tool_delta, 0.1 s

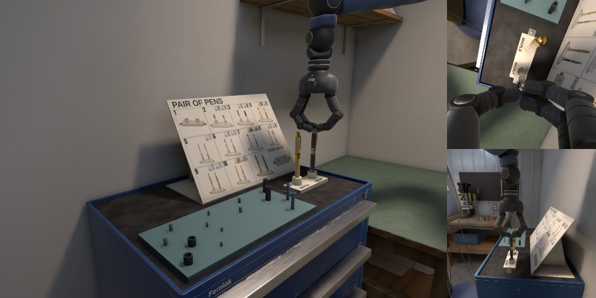R 275 151 847, 0 100 0, -83 0 56, 2, tips 0 -14 159, 15 13 161, -15 8 159. Base. Camera 312, -1 23 97, 100 2 0

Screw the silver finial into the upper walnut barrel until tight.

R500497501500500537498t500503498i500495498m500500500 B500500500
